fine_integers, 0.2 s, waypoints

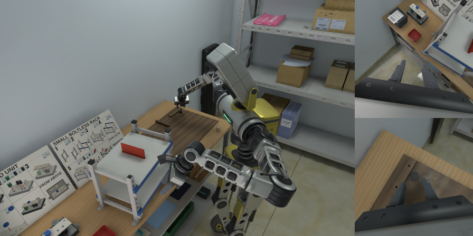R 147 -739 885, -6 -50 -87, -99 12 0, 41. L 490 281 1183, 51 -18 -84, -34 -94 0, 43. Base. Camera 594 955 1943, -20 -81 -55, -97 26 -3
14724,-73934,88456,17927,-20310,4823,4106,49046,28081,118272,28797,-5053,8487,4273,0,0,0

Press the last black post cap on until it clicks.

14724,-73885,88442,17921,-20299,4846,4106,49053,28103,118277,28798,-5053,8491,4273,-1,-1,3
